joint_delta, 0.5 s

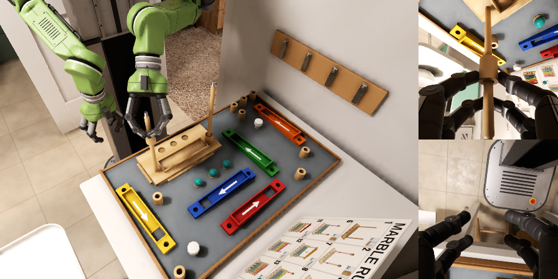R joints -9 -67 39 100 27 -92 -62, 133 -189 817, -9 -2 -100, -16 99 0, 44, tips 18 -30 147, 18 30 147, -18 30 147, -18 -30 147. L joints -59 -33 41 95 7 -77 -47, 346 -137 965, 51 -40 -76, 63 77 2, 19, tips 18 17 147, 18 -18 146, -18 -6 142, -18 7 142. Torso joints 841. Base. Camera 751 -304 1446, -48 44 -76, 62 78 6

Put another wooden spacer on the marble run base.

R500500500500500500500501t500500500i500500500m500500500r500500500 L499566386375401704494485t500489496i500517494m500505498r500496498 B500500500
